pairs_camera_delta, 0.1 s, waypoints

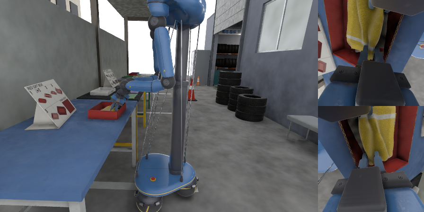R -341 -3 1409, -49 86 12, -87 -48 -8, 22. L -349 29 1302, -47 79 40, 87 48 8, 22. Base. Camera 1232, 3 -97 -26

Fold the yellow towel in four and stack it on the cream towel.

R: position x=+5 y=-5 z=+1 rotation rx=-0.2 ry=+1.5 rz=-3.4 | L: position x=+5 y=-5 z=-5 rotation rx=-1.0 ry=+0.9 rz=-3.2 | base forward=+0 left=+0 turn_left=+0.0
